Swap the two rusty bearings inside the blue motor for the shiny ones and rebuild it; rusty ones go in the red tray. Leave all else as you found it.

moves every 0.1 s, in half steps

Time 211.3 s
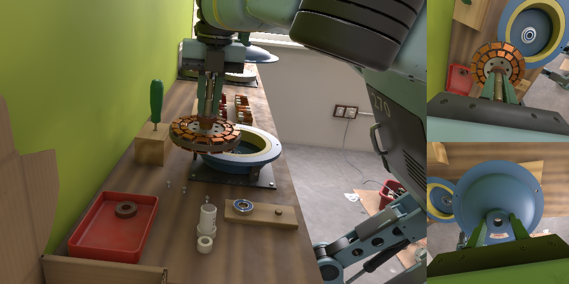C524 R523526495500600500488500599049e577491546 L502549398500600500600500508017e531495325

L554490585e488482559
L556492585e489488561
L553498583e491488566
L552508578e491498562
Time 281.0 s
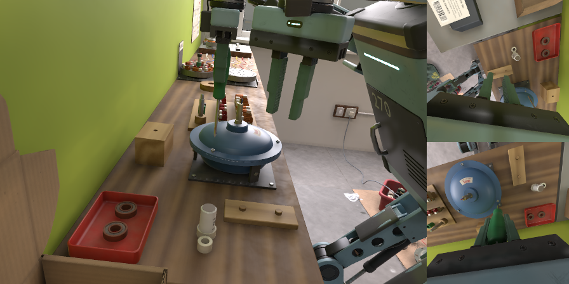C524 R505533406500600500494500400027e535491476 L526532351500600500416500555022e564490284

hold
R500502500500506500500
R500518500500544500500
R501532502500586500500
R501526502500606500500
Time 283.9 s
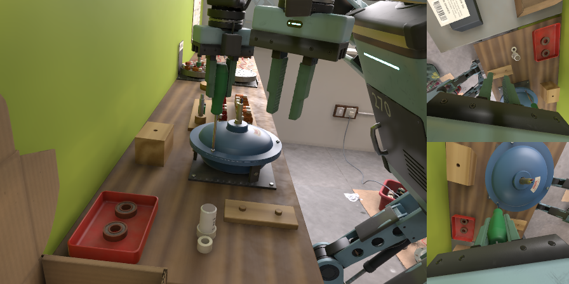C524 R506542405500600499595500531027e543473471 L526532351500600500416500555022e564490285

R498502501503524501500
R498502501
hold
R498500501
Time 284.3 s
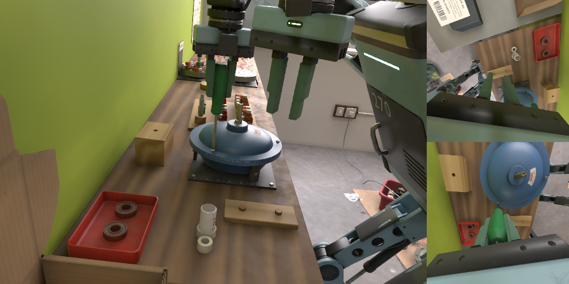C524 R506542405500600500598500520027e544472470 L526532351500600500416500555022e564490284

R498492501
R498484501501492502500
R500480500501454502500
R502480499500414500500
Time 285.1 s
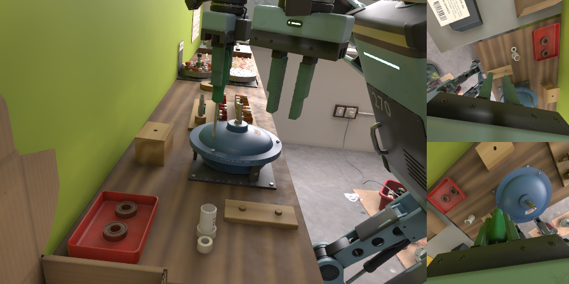C524 R506535405500600500533500594027e542475473 L526532351500600500416500555022e564489284

R502490499500392500500
R501496502500390500500
R501500502500390500500
R501500502500392500500
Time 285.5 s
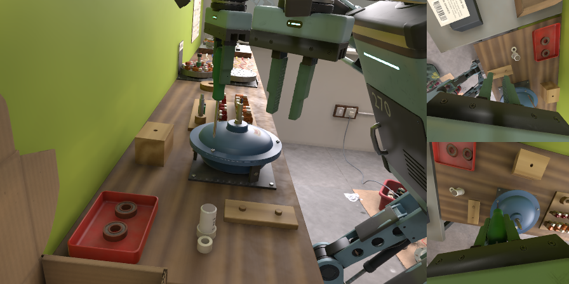C524 R506534406500600500454500589027e539480475 L526532351500600500416500555022e564490284

R500500500500392500500
R500500500500390500500e493518504
R501500502500390500500
R499500503500390500500
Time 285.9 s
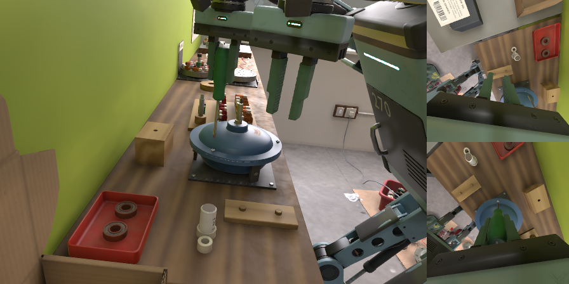C524 R506534406500600500404500528027e537484476 L526532351500600500416500555022e564490284

R498500501500392500500
R498500501500392500500e494516502
R500500500500392500500
R500500500500390500500
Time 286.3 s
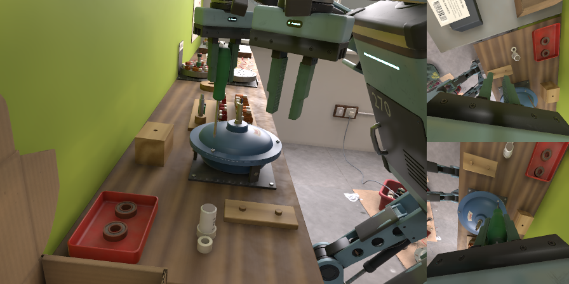C524 R506534406500600500413500450027e536488476 L526532351500600500416500555022e564490284

R498500501500390500500
R497500499500390500500e497510499
R499500498500390500500
R499500498500394500500
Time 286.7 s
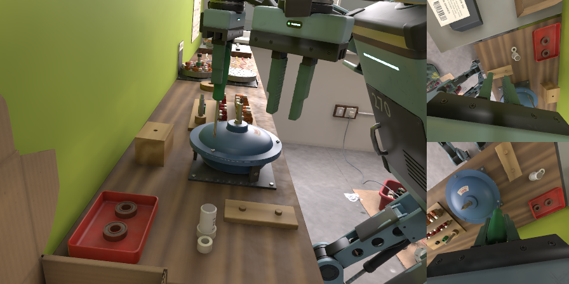C524 R505534406500600500467500405027e535491476 L526532351500600500416500555022e564490285

R500500500500406500500
R500500500500424500500
R500500500500448500500
R500500500500470500500
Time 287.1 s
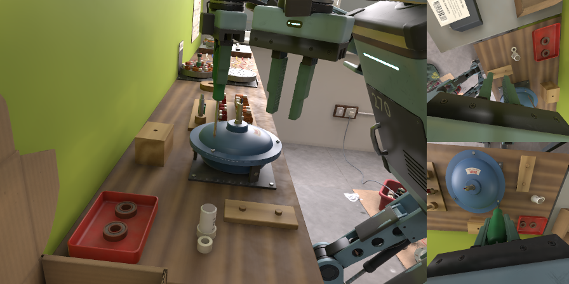C524 R505534406500600500526500403027e534494476 L526532351500600500416500555022e564490285

hold
R499498498500496500500
hold
R500500500
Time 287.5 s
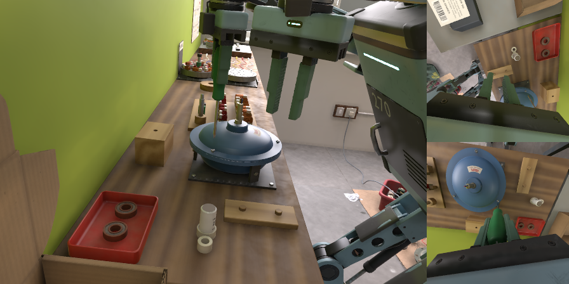C524 R505534406500600500529500404027e534494476 L526532351500600500416500555022e564490285

R500504500
R500526500500504500500
R500544500500508500500
R500540500
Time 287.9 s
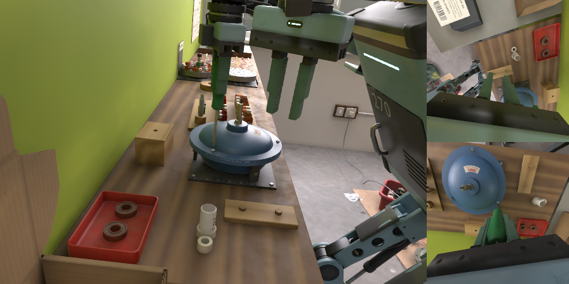C524 R505540406500600500526500403027e533497476 L526532351500600500416500555022e564490285

R500522500
R500510500500506500500
R500506500500518500500
R501508502500556500500e501494502
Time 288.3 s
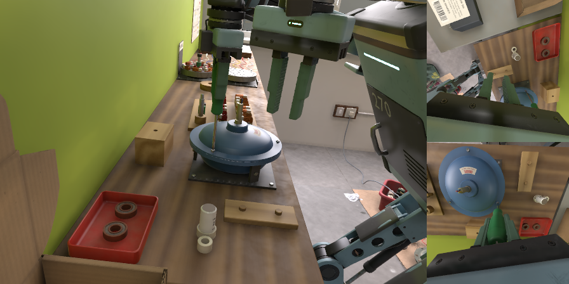C524 R505542406500600500515500401027e533498477 L526531351500600500416500555022e564490285

R501508502500594500500e503486501
R501508502499612498500 Le503494501
R501508502499616498500
R503508501500616500500
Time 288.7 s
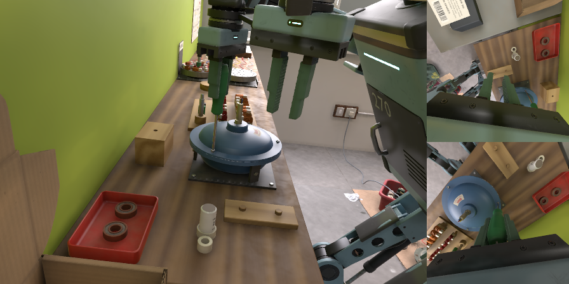C524 R505542406500600500448500415027e534495477 L526531351500600500416500555022e564489285

R502506499500618500500
R502506499499618498500
R502506499499616498500
R502506499500616500500
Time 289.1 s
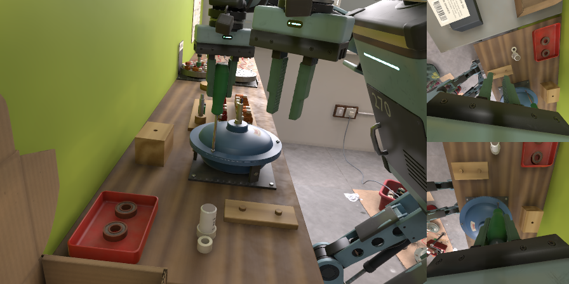C524 R506542406500600500400500494027e535492478 L526532351500600500416500555022e564489285

R501506497500616500500e505482496
R501506497499618498500
R501506497499618498500
R501506497500618500500e507480496
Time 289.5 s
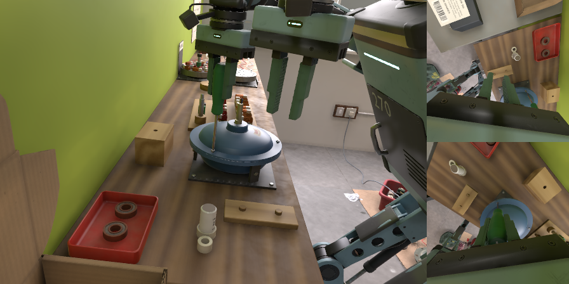C524 R506542406500600500424500565027e536488477 L526532351500600500416500555022e564489285

R499506498500616500500
R499506498500616500500
R499506498500616500500e510476492
R497506499500618500500
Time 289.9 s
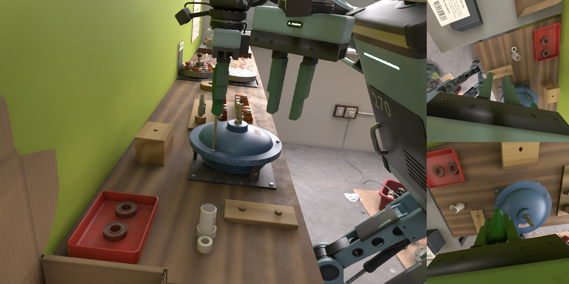C524 R506542405500600500509500600027e538484476 L526532351500600500416500555022e564489285

R497506499500618500500
R498506501500618500500
R498506501500616500500
R498506501502616499500e514472487
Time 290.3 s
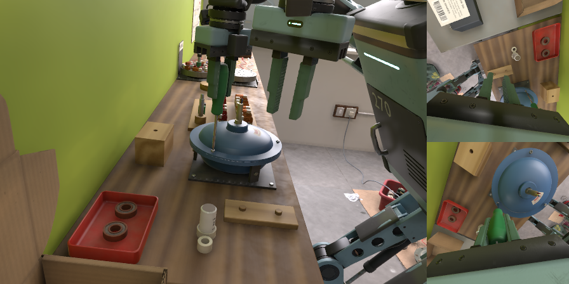C524 R506542405500600499581500558027e540479475 L526532351500600500416500555022e564489285

R498506501502610499500
R499506503502570499500
hold
hold
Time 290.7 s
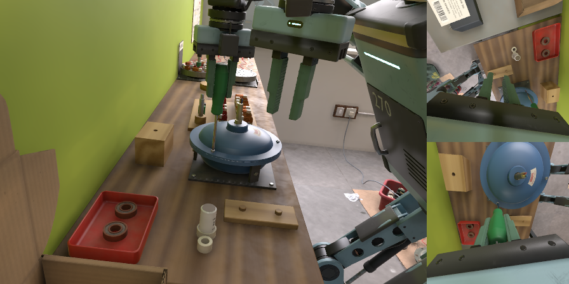C524 R506542405500600499598500521027e542475473 L526532351500600500416500555022e564489285

hold
R501496502
R501486502502494499500
R500478500503456501500
R501478497501416502500
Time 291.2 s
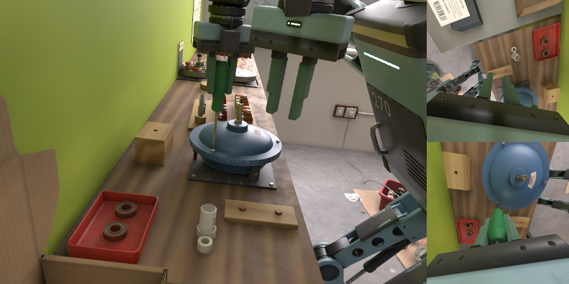C524 R506540406500600500594500534027e542475473 L526532351500600500416500555022e564489285

R501482497500396500500
R500482500500392500500
R500482500500390500500
R500484500500390500500
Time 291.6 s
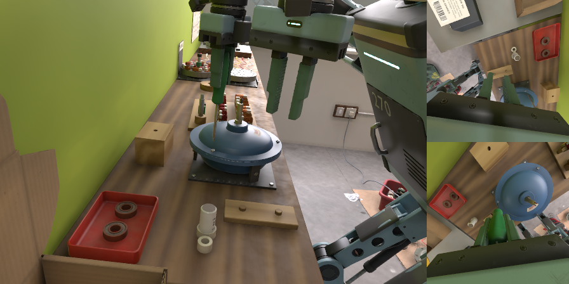C524 R506536405500600500542500591027e540479475 L526532351500600500416500555022e564489285

R500490500500390500500
R501496502500390500500e493516504
R501500502500390500500
R501500502500390500500
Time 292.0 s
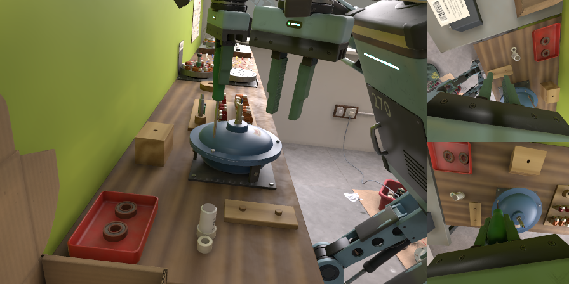C524 R506534406500600500463500593027e538483476 L526532351500600500416500555022e564489285

R501500502500392500500
R501500502500392500500
R498500501500390500500e495516504
R498500501498392501500
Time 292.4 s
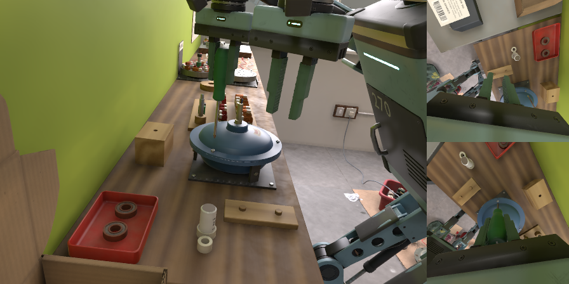C524 R506534406500600500412500547027e536487476 L526532351500600500416500555022e564489285

R498500501500390500500
R498500501500390500500
R498500501500390500500
R498500501500390500500e498508501
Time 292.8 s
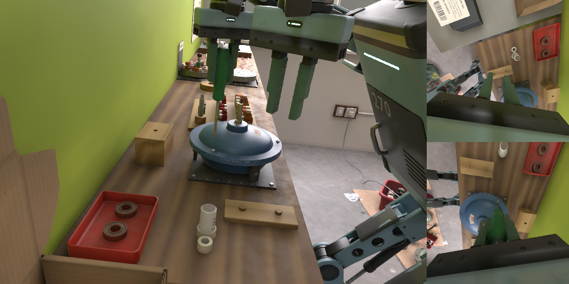C524 R506534406500600500409500459027e535491476 L526532351500600500416500555022e564489285

R500502500500390500500
R499500498500392500500
R499500498500390500500
R499500498500394500500
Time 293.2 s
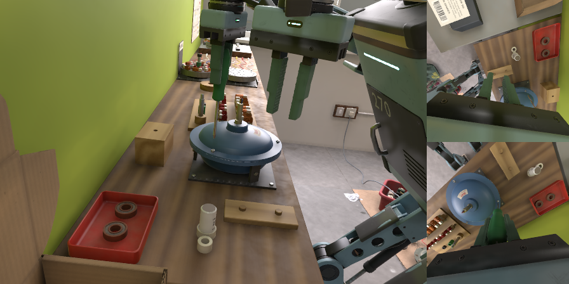C524 R505534406500600500467500406027e534493476 L526532351500600500416500555022e564489285

R499500498500406500500
R499500498500422500500
R499500498500448500500
R500500500500472500500
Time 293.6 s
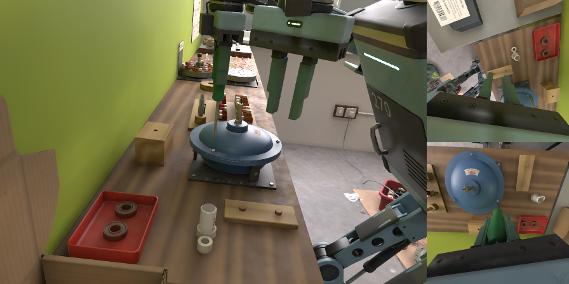C524 R505534406500600500521500402027e534496475 L526532351500600500416500555022e564489285

R500498500500488500500
hold
R500500500
R500500500500500500500
R500504500
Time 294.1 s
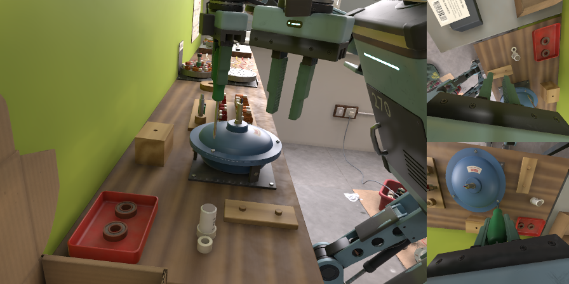C524 R505534406500600500529500404027e534496475 L526532351500600500416500555022e564489285

R501524502500508500500
R501544502500516500500
R500540500500514500500
R500524500
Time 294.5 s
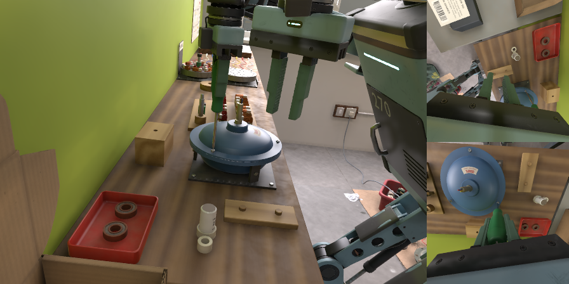C524 R505541406500600500521500402027e533499476 L526532351500600500416500555022e564489285

R500510500498506501500
R501508502500518500500
R500508500500554500500e501494504
R501508502500592500500e503488503 Le500500500
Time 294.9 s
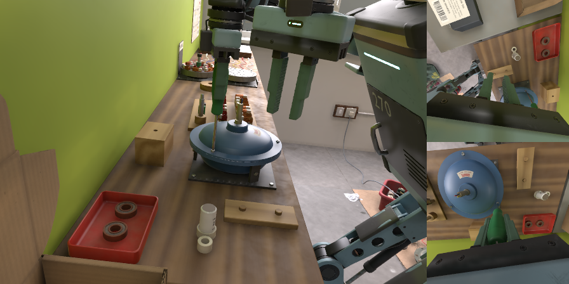C524 R505542406499600500502500400027e533499477 L526532351500600500416500555022e564488285

R501508502499612498500e504486505
R501508502499616498500e501496502
R500508500502614499500e503492501
R500508500502614499500e503492501
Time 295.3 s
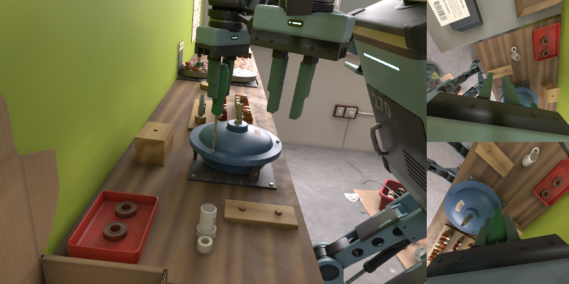C524 R506542406500600500428500431027e534496478 L526531351500600500416500555022e564489285

R502508499500616500500e502490499
R502508499500614500500e503490501
R502508499500616500500e505484503
R500508500499616498500
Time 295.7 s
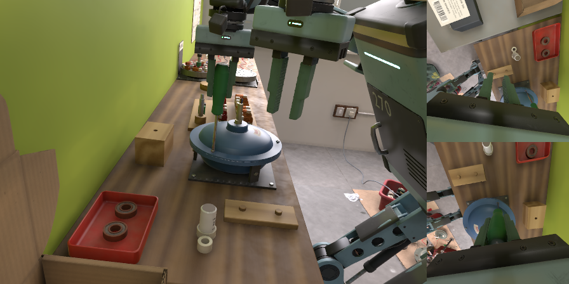C524 R506542406500600500400500498027e534493478 L526531351500600500416500555022e564489285

R500508500499616498500
R501508497500616500500
R501508497502614499500
R499508498500614500500
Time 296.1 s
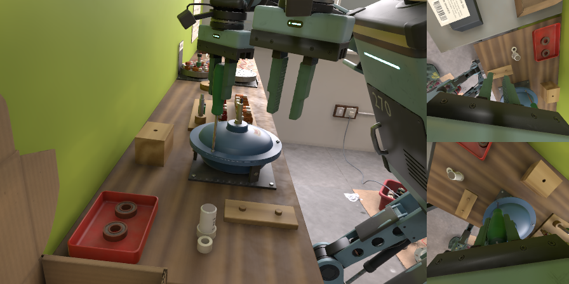C524 R506542406500600500441500581027e535490477 L526532351500600500416500555022e564489285

R499508498500614500500e507480496
R497508499500614500500e509476495
R497508499500616500500
R497508499500616500500
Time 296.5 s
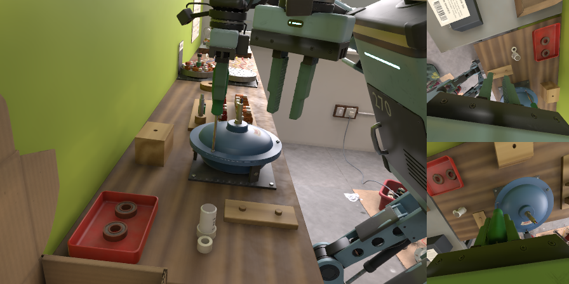C524 R506542405500600500521500598027e537485476 L526531351500600500416500555022e564489285

R498508501500616500500
R498508501500614500500
R498506501502614499500
R498506501502608499500
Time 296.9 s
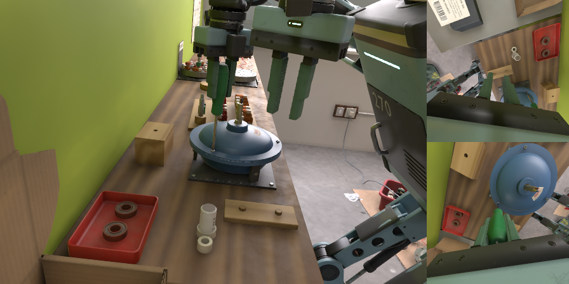C524 R506542405500600499582501558027e539481475 L526532351500600500416500555022e564489285

R498506501502568499500
R499506503502526499500
hold
hold
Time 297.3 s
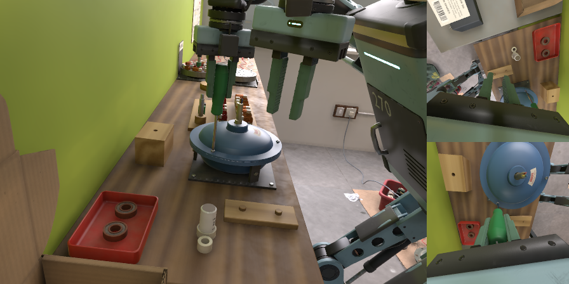C524 R506542405500600499598500520027e540480475 L526532351500600500416500555022e564489285

R501496502
R501486502502492499500
R500478500501454502500
R501478497501414502500
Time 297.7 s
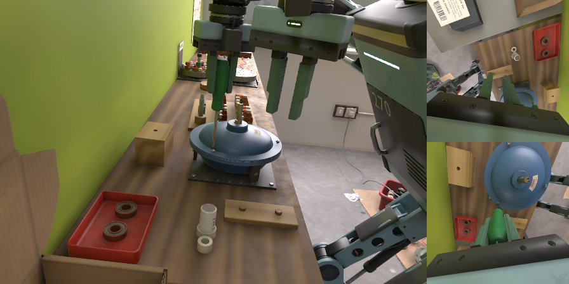C524 R506539405499600500591501542027e540479475 L526532351500600500416500555022e564489285

R502482499500396500500e496508501
R500482500500392500500
R500482500500392500500
R503484501500390500500
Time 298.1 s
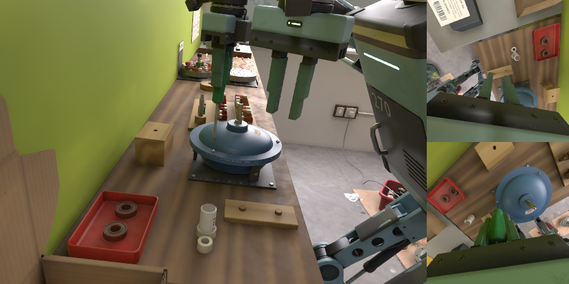C524 R506536405500600500542500591027e539482475 L526532351500600500416500555022e564489285

R503490501500392500500
R501496502501392502500
R498500501501390502500
R500502500500390500500
